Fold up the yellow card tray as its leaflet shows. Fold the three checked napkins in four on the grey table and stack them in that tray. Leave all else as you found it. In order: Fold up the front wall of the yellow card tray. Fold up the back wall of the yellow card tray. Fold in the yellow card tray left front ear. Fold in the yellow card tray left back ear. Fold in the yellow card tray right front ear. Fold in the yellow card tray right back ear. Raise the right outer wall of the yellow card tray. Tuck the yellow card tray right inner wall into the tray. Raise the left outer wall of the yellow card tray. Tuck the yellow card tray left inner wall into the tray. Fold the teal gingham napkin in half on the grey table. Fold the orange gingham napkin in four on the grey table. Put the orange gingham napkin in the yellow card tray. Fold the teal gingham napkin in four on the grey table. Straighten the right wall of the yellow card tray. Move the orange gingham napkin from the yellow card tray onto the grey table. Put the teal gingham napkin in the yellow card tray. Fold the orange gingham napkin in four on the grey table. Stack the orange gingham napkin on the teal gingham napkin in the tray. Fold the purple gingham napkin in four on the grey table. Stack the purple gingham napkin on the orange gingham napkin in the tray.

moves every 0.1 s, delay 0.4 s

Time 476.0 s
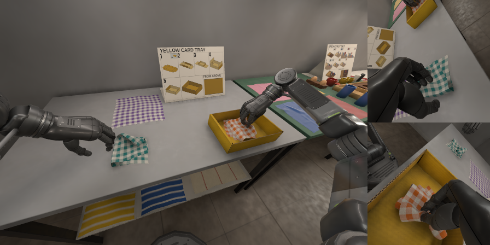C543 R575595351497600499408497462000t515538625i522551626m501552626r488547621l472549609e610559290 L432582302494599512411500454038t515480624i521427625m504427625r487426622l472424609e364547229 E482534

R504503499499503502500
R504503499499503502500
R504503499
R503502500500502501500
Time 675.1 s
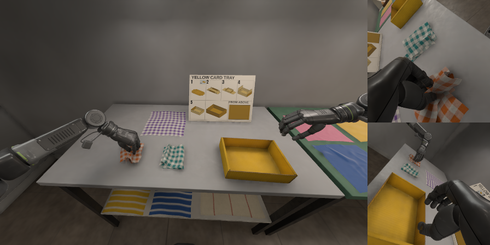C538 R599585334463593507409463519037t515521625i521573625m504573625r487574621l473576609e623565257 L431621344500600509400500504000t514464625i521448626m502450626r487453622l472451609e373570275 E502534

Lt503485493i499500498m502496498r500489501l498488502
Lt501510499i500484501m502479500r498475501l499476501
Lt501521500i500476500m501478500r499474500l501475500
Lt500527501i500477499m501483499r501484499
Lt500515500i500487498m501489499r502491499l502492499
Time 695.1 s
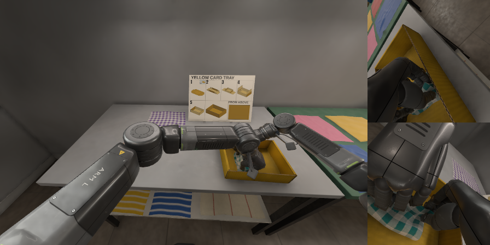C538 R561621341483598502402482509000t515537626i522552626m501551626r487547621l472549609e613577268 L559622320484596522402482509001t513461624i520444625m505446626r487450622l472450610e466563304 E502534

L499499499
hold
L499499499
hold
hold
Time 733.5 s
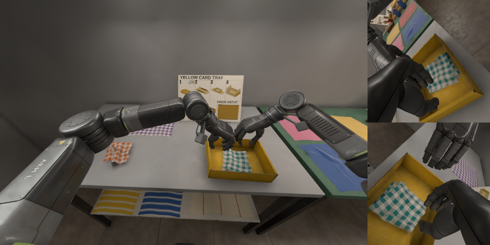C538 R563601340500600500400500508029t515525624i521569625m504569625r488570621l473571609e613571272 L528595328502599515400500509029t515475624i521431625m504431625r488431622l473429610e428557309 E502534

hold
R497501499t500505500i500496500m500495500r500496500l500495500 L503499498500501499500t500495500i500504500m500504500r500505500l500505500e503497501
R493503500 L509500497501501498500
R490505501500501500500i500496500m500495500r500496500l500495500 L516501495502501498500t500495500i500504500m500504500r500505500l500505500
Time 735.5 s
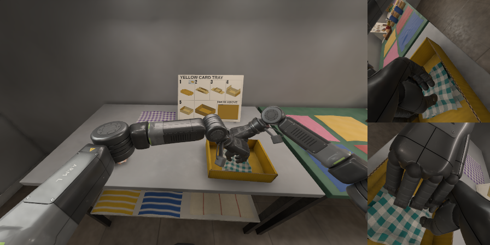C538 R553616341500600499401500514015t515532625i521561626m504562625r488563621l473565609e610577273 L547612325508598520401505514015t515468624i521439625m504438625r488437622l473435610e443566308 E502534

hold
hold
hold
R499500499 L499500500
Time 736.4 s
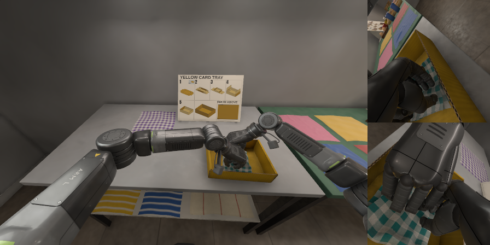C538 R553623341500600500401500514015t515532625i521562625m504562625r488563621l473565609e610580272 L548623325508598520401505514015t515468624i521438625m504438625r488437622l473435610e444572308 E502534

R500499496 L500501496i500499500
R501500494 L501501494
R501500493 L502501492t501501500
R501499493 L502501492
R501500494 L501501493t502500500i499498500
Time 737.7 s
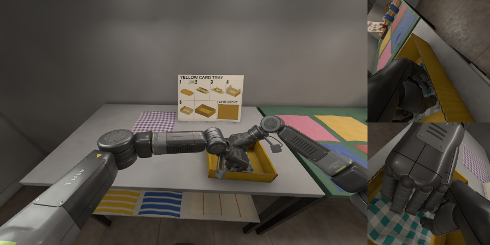C538 R554624338500600500401500514015t515532624i521562625m504562625r488563621l473565609e612580270 L549624322508598521401505514016t514469624i520438625m504438625r488437622l473435610e444573308 E502534

Lt503499500
L499500498i501499500
R500496499i500500501 L499495498
R500493499 L499488498
R499488499 L500479498499500500500t501500500
R499485499i500500499 L499472498t498500500i500501500
R499483500i500500499 L497467499499499501500
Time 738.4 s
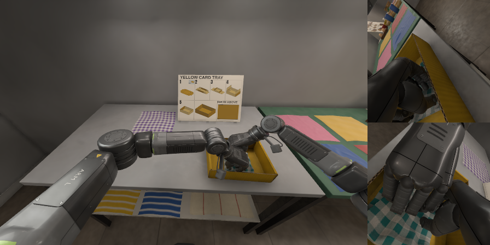C538 R554624338500600500401500514016t515531624i521562625m504562625r488563621l473565609e612580269 L549623322508598521401505514016t515469624i521438626m504438625r488437622l473435610e444573307 E502534

R499482500 L495465500
R499482499 L493465502499497503500
R500482499501500500500 L489468503499496504500e498476502
R502482499 L482472505499497503500e491479502
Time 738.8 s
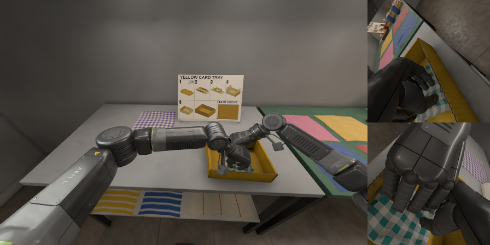C538 R554620338500600500401500514016t515531624i521562626m504562625r488563621l473565609e612579269 L549617321508598519401505514016t517468624i522437626m504438625r488437622l473435610e444569308 E502534

R503482500500499499500 L474480506499498502500
R504482501500498499500 L468487507498499501500
R504483501500498500500 L466491508
R505483500500498501500 L466493509498500500500l499501499
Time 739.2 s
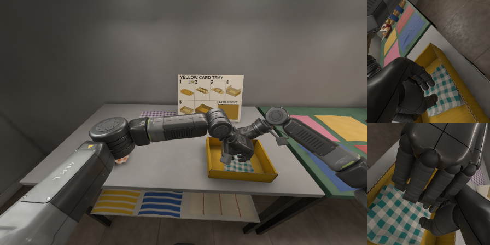C538 R554614338500600500401500514016t515531624i521562625m504562625r488563621l473565609e612576270 L546604322504598519401502511015t515468624i522438626m504438625r488437622l473435610e444561309 E502534

R506483500500498500500 L467493507498500501500l499501500
R507485500 L469493506498500500500
R506486501500498500500 L470494505498500500500
R505488500 L475495505e481498497
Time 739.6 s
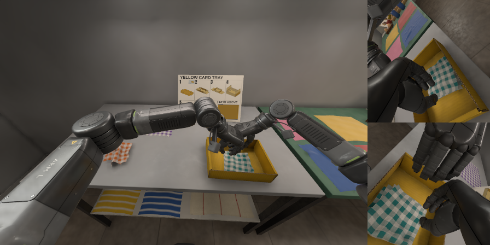C538 R556607338501600500401501512016t515531624i521562625m504562625r488563621l473565609e612574271 L535598325502599517400500509015t515468624i522438626m504438625r488437622l473435610e434558309 E502534

R502491500 L482496504
R502495500 L490497501499500501500
hold
R499498499 L499498499500500500500
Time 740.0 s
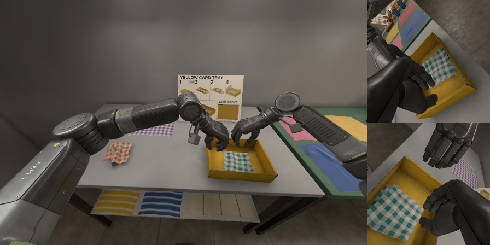C538 R559601339500600500400500510016t515531624i521562625m504562625r488563621l473565609e613572272 L523595328502599514400500509015t515468624i522438626m504438625r488437622l472435610e423559308 E502534

hold
L499499499
B500503500
B500511500
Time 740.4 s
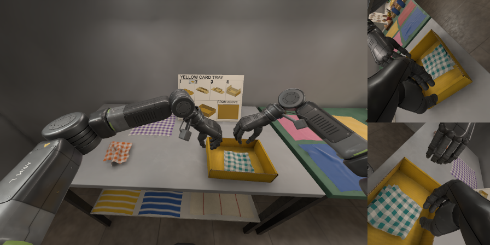C538 R560599339500600500400500509016t515531624i521562625m504562625r488563621l473565609e613571272 L518594329501599513400500509015t515468624i522438626m504438625r488437622l472436610e420557307 E502534

B500524500
B500538500
R494498499501499499500 B500549500
B500558500
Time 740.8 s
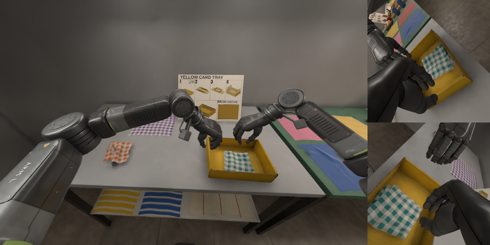C538 R560599339500600500400500509016t515531624i521562625m504562625r488563621l473565609e612571272 L518594329501599514400500509015t515468624i522438626m504438625r488437622l472436610e419557307 E502534

B500564500
B500567500
B500566500
B500563500
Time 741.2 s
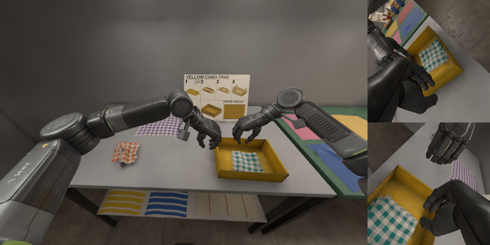C538 R558599339500600500400500509016t515531624i521562625m504562625r488563621l473565609e611571273 L517594329501599514400500509015t515468624i522438626m504438625r488437622l472436610e417558307 E502534

R501499499 B500558500
B500551500
B500541501
B500529501
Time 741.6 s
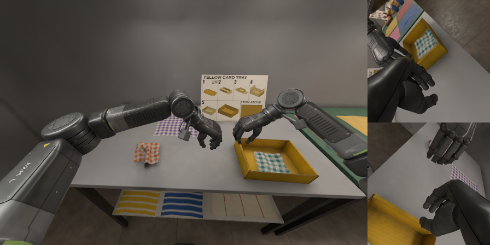C538 R560599339500600501400500508016t515531624i521562625m504562625r488563621l473565609e609571272 L518594329501599513400500509015t515468624i522438626m504438625r488437622l472436610e416557308 E502534

B500516500
hold
hold
hold
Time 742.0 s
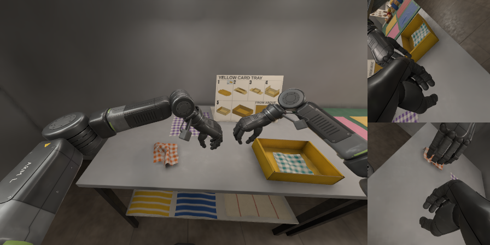C538 R560599339501600501400501508016t515531624i521562625m504562625r488563621l473565609e614571272 L519594329501599513400500509015t515468624i522438626m504438625r488437622l472436610e421557307 E502534

hold
hold
hold
hold
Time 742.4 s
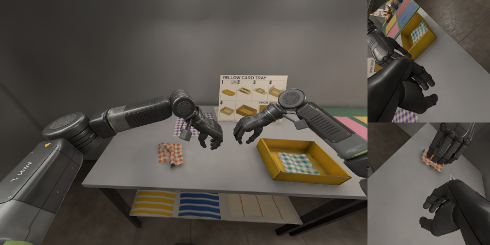C538 R560599339500600501400500508016t515531624i521562625m504562625r488563621l473565609e613571272 L519594329501599513400500509015t515468624i522438626m504438625r488437622l472436610e420557308 E502534

hold
hold
hold
R491498501t500497500i500503500m500503500r500503500l500503500 L491499499501499499500t500499500i499501500m500502500r500501500l500501500
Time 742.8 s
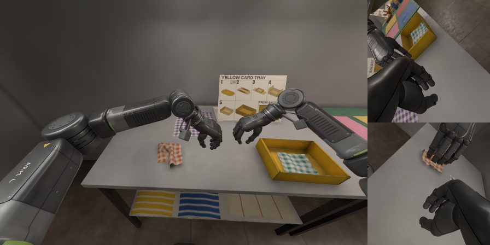C538 R560599339500600501400500508016t515531624i521562625m504562625r488563621l473565609e613571272 L518594329501599514400500509015t515468624i522438626m504438625r488437622l472436610e420557307 E502534

R483498503500499499500t500492500i500508500m500509500r500509500l500509500 L483500500502499499500t500496499i499503499m500501500
R473497505500498498500t500487500i500514500m500514500r500511500l500512500 L473501501503498498500t499499500i500501500m500501500
R467496506500497498500t500485500i500515500m500515500r500512501l500513500 L467501501503498498500t500496499i500503499m500501500
R462496507500497498500r500511500l500509500 L461501500504497498500t500501500i500499500
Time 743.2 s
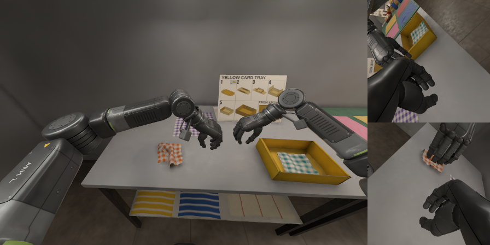C538 R560599339500600501400500508016t515531624i521562625m504562625r488563621l473565609e612571272 L518594329501599513400500509015t515468624i522438626m504438625r488437622l472436610e420557307 E502534

R460496508500497498500l500506500 L459501500505497498500
R459496508500498497500 L458501501505497498500t500502501e460503480
R459496508500498497500 L458502501504497497500e462503478
R459496508500497498500 L458503501504497497500m500499500e462504475
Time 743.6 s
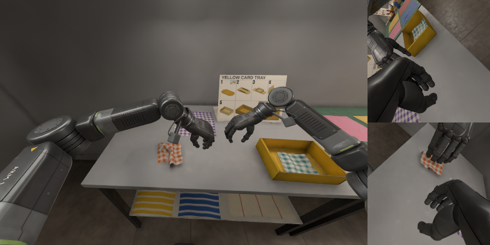C538 R553598341502600500400502507037t515522625i521573625m504573625r488572621l473575609e608571278 L511595330503599516400501507012t515466624i521440625m504439625r488438622l472436610e410559305 E502534

R459497508500497498500 L459506501505497497500
R459498508500497498500 L461510503506497497500
R459499507500497497500 L463516503506496497500
R459502505501497496500e468492517 L465521504507496496500
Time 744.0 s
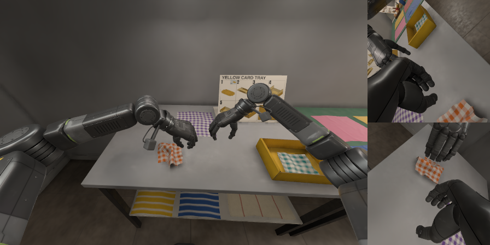C538 R536597345506600500400506503052t515514624i521580625m504581625r488581621l472583609e598570287 L493596331505597524400505502013t515467624i521439625m504440625r488438622l472436610e395561297 E502534

R459503504501497496500 L468524504507496496500
R461505503501497496500 L477527503505497497500
R465505502501497496500 L487529501
R473505501501498496500 L496527500
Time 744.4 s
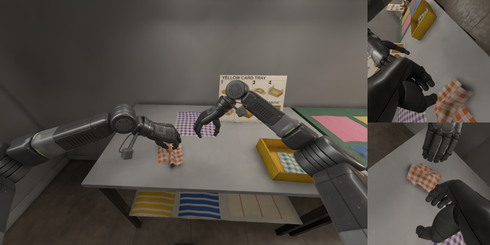C538 R521597348508600499400508499052t515513624i521580625m504581625r488581621l472583609e585569295 L480599332508595530400509499013t515467624i521439625m504439625r488438622l472436610e381564286 E502534

R481503501 L500520499
R491501500500499499500 L502510499
R497499499
hold
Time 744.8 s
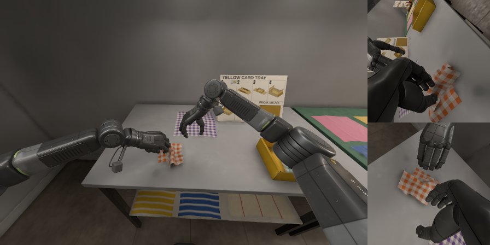C538 R504599350515599501401515494052t515513624i521580625m504581625r488581621l472583609e572566301 L468610334511592538401514495013t515467624i521439625m504439625r488438622l472436610e374569276 E502534

hold
hold
hold
hold
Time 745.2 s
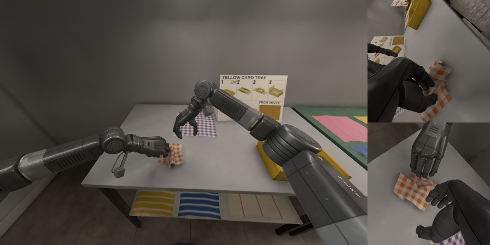C538 R499600351518598501402518493052t515513624i521580625m504581625r488581621l472583609e567565302 L468616334511592538401514495013t515467624i521439625m504439625r488438622l472436610e374571275 E502534

R503500499 L502498500
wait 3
L501500499
L501507500
L502515502
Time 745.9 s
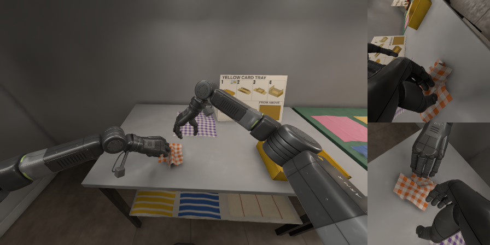C538 R499600351518598501402518493052t515513624i521580625m504581625r488581621l472583609e567565302 L468616334511592538401514495013t515467624i521439625m504439625r488438622l472436610e374571276 E502534

L502520503
L502520503
L502514501
L502507500
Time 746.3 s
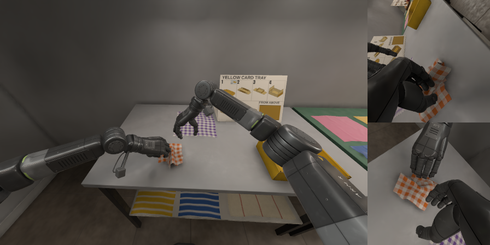C538 R499600351518598501402518493052t515513624i521580625m504581625r488581621l472583609e567565302 L468618335511592538401514495013t515467624i521439625m504439625r488438622l472436610e374572276 E502534

L501505500
L501503500
hold
Lt503502500
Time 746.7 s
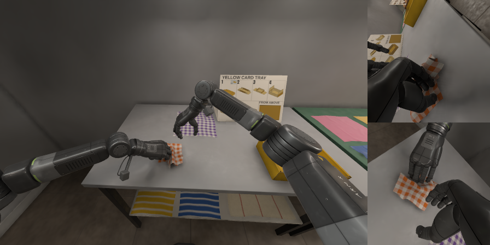C538 R499600351518598501402518493052t515513624i521580625m504581625r488581621l472583609e567565302 L469624336511592538401514495012t514466624i521439625m504439625r488438622l472436610e375575276 E502534

L500502499t503502501
Lt503503501
Lt503502501r500502500l500502500
Lt502497499i500502499m500502499r500506500l500506500
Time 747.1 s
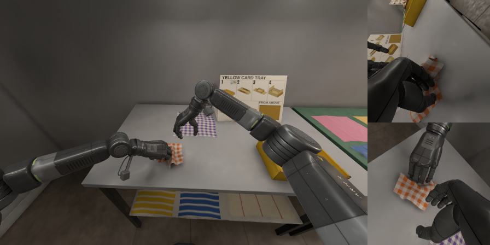C538 R499600351518598501402518492052t515513624i521580625m504581625r488581621l472583609e567565303 L469624336511592538401514495011t513465624i521439625m504439625r488438622l472436610e376575277 E502534

Lt502492498i500505499m500503499
hold
hold
Lr500501500
Lt501501500i500500501l500501500
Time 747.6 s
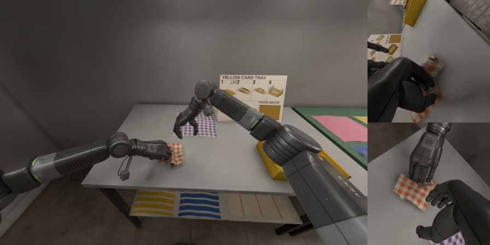C538 R499600351518598501402518493052t515513624i521580625m504581625r488581621l472583609e567565302 L469624336511592538401514495010t514464623i521440625m504440625r488442622l472440610e375575277 E502534

Lt500503501i500499501m500500501r500501500
R497500499 Lt500504502
R492501499500500499500 Lr500501500l500501500
R484503499 Lr500501500
R479504500501499498500 Lm500501500r500502500l500502500
R475505500501499497500
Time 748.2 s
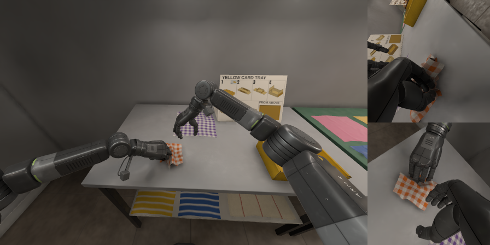C538 R499600351518598501402518493052t515513624i521580625m504581625r488581621l472583609e567565302 L469624336511592538401514495002t515459622i521443625m504442624r488445622l472443610e375575276 E502534

R472506500501499497500
R471506500500499498500
R471506500500499498500
R472506500501499497500e468490500
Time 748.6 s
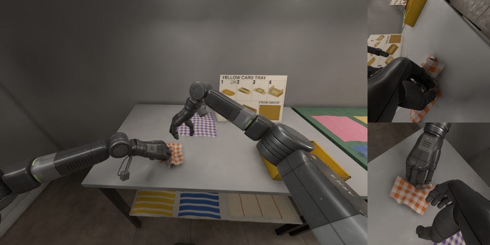C538 R493601351519598501402519492052t515513624i521580625m504581625r488581621l472583609e562565303 L469624336511592538401514495003t515460623i521443625m504442625r488446622l472444610e375575276 E502534

R471508500501499497500e467487499
R474511500501499498500e471489498
R478518500e475497497
R486521500e483504497
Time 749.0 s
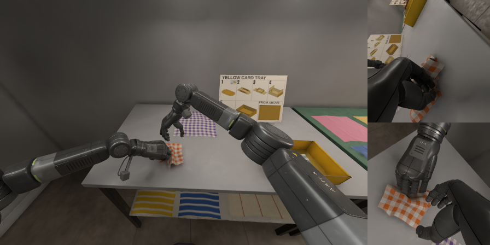C538 R482604352523597501403523491052t515513624i521580625m504581625r488581621l472583609e549564304 L469624336511592538401514495002t515460623i521442625m504443625r488447622l472445610e376575276 E502534

R492523500e488509497
R497521499
R499516499
R501509499
